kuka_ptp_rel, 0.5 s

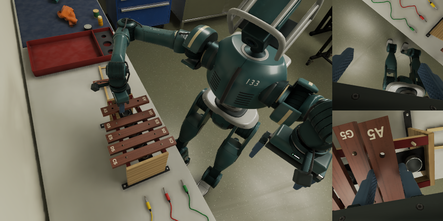R joints 81 70 -75 113 -90 98 68, 405 -325 247, 0 -1 -100, -41 -91 1, 37. L joints 152 41 -122 89 -47 105 -140, 401 249 523, 0 0 -100, 0 -100 0, 110. Torso joints 435. Base. Camera 776 146 1029, -50 -32 -80, -65 76 10

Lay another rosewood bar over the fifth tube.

R: PTP_REL {A1 -2.27, A2 0.72, A3 -0.91, A4 1.07, A5 -2.17, A6 -2.82, A7 0.21}
R: GRIP(28.2)
